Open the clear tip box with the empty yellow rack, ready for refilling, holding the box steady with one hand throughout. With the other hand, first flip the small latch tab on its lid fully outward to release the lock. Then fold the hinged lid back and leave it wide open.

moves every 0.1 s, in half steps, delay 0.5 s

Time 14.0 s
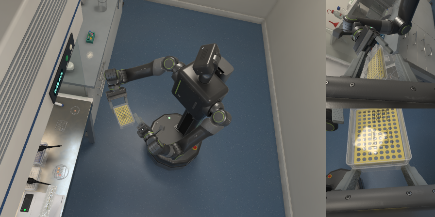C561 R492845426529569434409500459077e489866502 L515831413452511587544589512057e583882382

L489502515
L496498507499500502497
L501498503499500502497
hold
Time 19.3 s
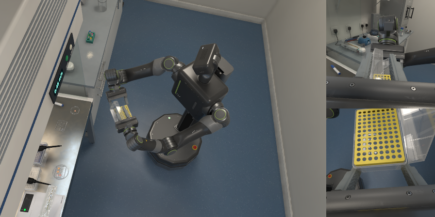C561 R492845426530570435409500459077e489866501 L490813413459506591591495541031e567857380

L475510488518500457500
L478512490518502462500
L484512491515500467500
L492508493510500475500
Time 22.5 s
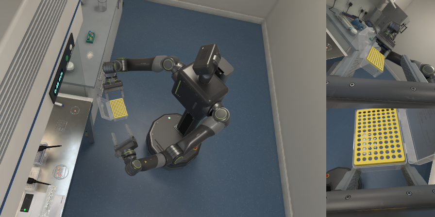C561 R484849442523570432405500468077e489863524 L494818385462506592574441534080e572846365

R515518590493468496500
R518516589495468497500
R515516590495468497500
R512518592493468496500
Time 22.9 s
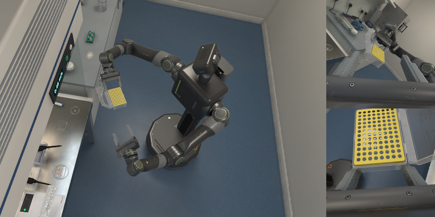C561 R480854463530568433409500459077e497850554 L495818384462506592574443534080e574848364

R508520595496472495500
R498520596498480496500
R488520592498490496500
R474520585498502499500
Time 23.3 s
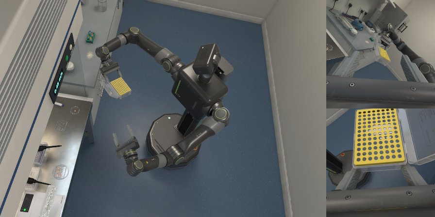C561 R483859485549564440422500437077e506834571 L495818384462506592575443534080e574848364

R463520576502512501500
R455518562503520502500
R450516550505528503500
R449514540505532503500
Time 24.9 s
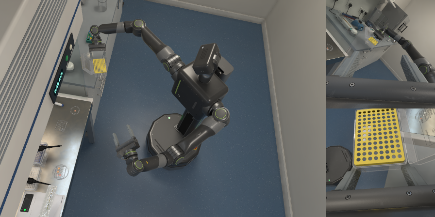C561 R446873530511568428401500485077e513826577 L495818384462506592574443534080e574848364

R480556511500506500500
R493544505
R503528502
R506514501
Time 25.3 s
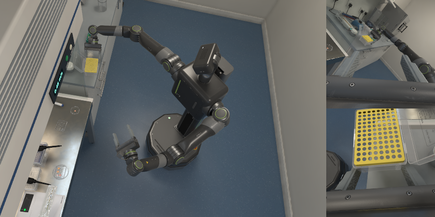C561 R435881535500569428400500500077e510836573 L495818384462506592574443534080e574848364

R504506500
hold
hold
R505498499500500500510
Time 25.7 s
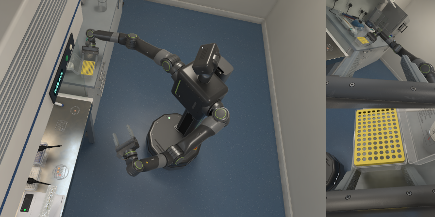C561 R430893538498569428400500503077e504847565 L495818384462506592574443534080e574848364

R505498499500500500509
hold
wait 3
R504498500
R505490507
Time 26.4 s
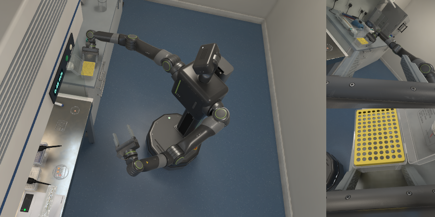C561 R430894538497569428400500503077e504849564 L495818384462506592574443534080e574848364

R506480517
R506468529
R507458536500500500506
R508446539
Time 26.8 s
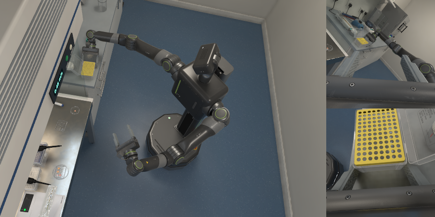C561 R430894538497569428400500503086e504849564 L495818384462506592574443534080e574848364

R509438537502500501518
R508428535
R508424530500500500524
R509436521
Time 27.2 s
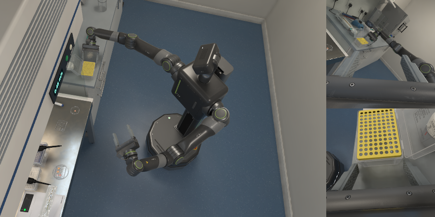C561 R430890543498569428400500503086e503846564 L495818384462506592574443534080e574848364

R507456511
R507476504
R507490500
L504498500
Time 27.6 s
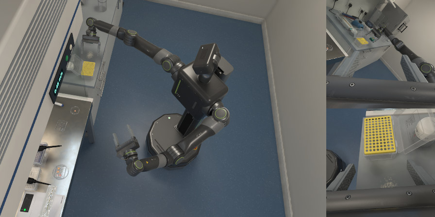C561 R430876551497570428400500503107e501838564 L495818384462506592574443534080e574848364

hold
hold
hold
hold
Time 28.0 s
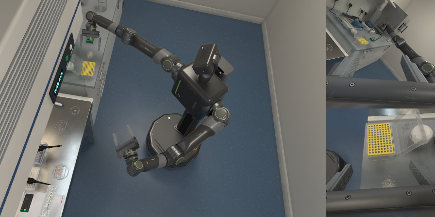C561 R430868554498569428400500503110e498832561 L495818384462506592574443534080e574848364

hold
hold
hold
hold
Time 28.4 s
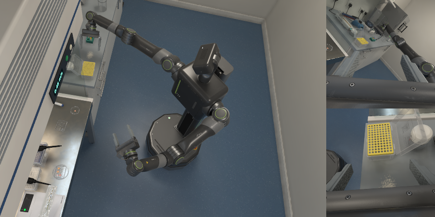C561 R430868554498569428400500503110e497832561 L495818384462506592574443534080e574848364

hold
hold
hold
hold
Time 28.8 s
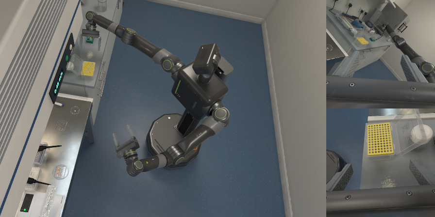C561 R430868554498569428400500503110e497832561 L495818384462506592574443534080e574848364

done
